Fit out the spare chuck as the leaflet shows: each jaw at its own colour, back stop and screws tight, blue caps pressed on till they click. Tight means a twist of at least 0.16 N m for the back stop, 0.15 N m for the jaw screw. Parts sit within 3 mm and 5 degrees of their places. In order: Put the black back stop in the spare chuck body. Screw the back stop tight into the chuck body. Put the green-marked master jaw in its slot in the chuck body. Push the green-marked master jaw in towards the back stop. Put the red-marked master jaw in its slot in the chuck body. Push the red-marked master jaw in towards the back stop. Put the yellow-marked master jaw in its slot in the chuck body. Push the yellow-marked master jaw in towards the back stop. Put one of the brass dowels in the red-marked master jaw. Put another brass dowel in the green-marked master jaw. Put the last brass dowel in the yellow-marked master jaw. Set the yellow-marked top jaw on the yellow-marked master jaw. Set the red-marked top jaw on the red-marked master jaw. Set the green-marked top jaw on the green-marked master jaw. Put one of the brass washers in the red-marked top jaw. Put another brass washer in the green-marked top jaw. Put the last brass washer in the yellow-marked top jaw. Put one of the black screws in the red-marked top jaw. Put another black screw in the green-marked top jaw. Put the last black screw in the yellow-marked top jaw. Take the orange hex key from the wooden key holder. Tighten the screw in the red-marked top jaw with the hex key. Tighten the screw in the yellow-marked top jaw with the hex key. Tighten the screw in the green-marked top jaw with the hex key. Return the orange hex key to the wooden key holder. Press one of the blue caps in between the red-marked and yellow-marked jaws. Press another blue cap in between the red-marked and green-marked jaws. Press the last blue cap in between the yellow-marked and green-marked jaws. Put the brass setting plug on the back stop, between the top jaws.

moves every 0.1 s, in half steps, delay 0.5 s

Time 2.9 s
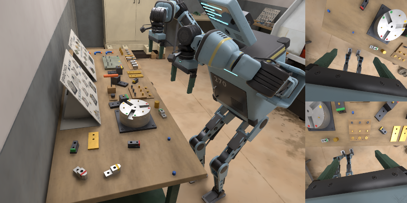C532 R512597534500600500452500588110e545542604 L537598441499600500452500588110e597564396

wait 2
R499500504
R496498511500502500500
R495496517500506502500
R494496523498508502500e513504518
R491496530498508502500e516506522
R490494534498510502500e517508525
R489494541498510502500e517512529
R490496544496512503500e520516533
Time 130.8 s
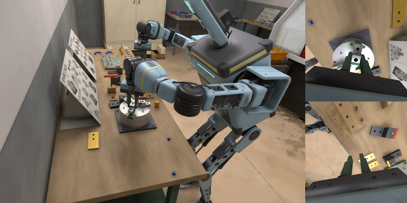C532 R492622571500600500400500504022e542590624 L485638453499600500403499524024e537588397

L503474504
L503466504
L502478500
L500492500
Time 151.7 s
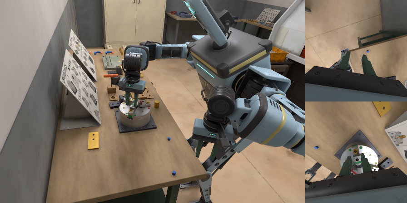C532 R484631452500600500403500526027e499590525 L551622364500600500403500523036e623589345

R518522602500514498500
R518522604502516498500
R516520605502516500500
R516520603500516500500e530508602
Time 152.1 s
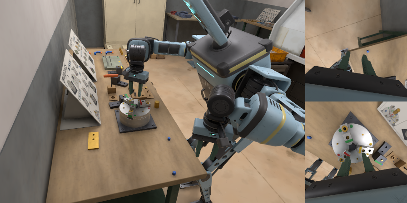C532 R488630473499600500407499536035e496589545 L551622364500600500403500523036e623588345

R516522603500514498500e538504603
R516522603502514498500
R516518603502514500500
R516520603502516500500
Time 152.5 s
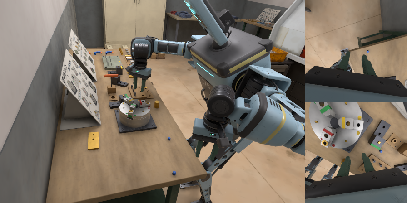C532 R492634495500600500411500546035e498593567 L551622364500600500403500523036e623588345

R516520603500516500500
R518524602500514498500
R515530599502514500500
R513546585502512500500
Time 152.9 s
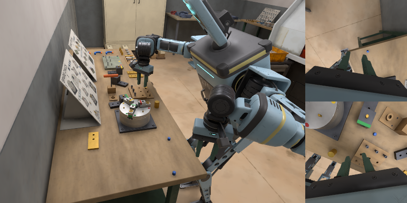C532 R495638514500600500416500554035e506595590 L551622364500600500403500523036e623589345

R512558569500510500500
R507556541500506500500
R503544518
R501526504
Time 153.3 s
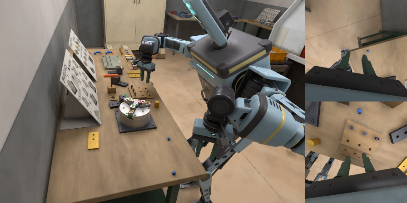C532 R499643539500600500423500564035e522596609 L551622364500600500403500523036e623589345

hold
hold
hold
hold
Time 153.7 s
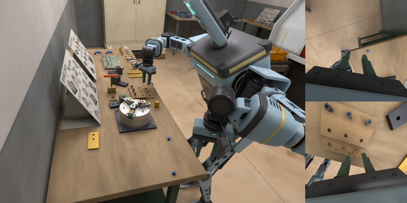C532 R501655551500600500428500569035e535597620 L551622364500600500403500523036e623589345

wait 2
R498514498
R496526499
R498526500e498498498
R500518500
R500508500
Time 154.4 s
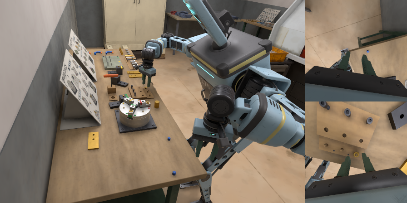C532 R501657552500600500428500569035e536598620 L551622364500600500403500523036e623589345

hold
hold
R500500500500500500480
hold
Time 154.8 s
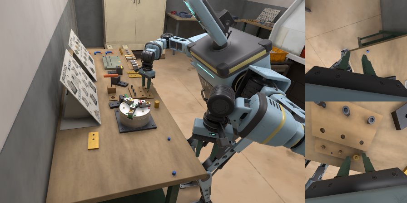C532 R501661551500600500428500569035e535598620 L551622364500600500403500523036e623589345

hold
hold
hold
R500500500500500500496
hold
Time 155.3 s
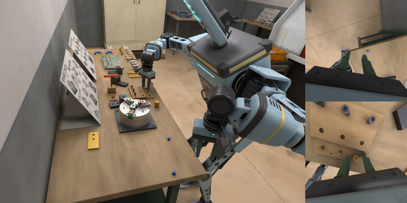C532 R501662551500600500428500569031e535598620 L551622364500600500403500523036e623588345

hold
R500482500
R500460498
R496440487500492500500
R489428470500482500500
R480432443500466500500
R474446421502454498500
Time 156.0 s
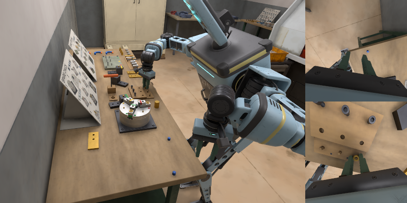C532 R501662551500600500428500569018e535598620 L551622364500600500403500523036e623588345

R472462408502446500500
R468474400500442500500e420496415
R468480398500440500500
R468480398500440500500
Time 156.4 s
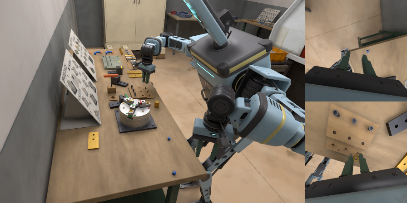C532 R499648547500600500421500562018e532596618 L551622364500600500403500523036e623588345

R468480400498440502500
R468482400498440502500
R468482400500440500500
R468482398500440500500e469484402
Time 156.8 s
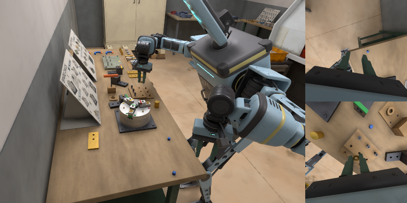C532 R493640527501600500403501525018e515596602 L551622364500600500403500523036e623588345

R468482398500440502500
R469484402498442502500
R472494411500446500500
R475502427500456500500
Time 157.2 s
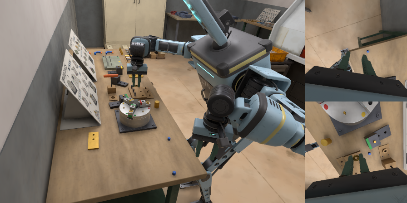C532 R485636505500600500402500480018e503595582 L551622364500600500403500523036e623588345

R484514458498474502500
R494520487
R498516502
hold
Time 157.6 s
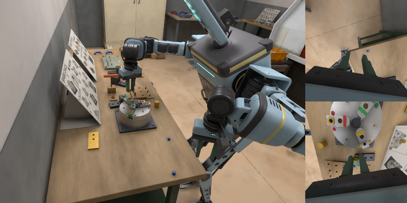C532 R479633484501600500420501440018e497592559 L551622364500600500403500523036e623588345

hold
hold
hold
hold
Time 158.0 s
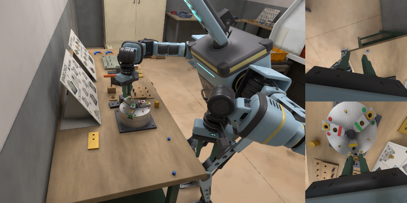C532 R476635476500600500431500428018e496593549 L551622364500600500403500523036e623588345

hold
R500510500
R502520500
R502520500
R500514500
hold
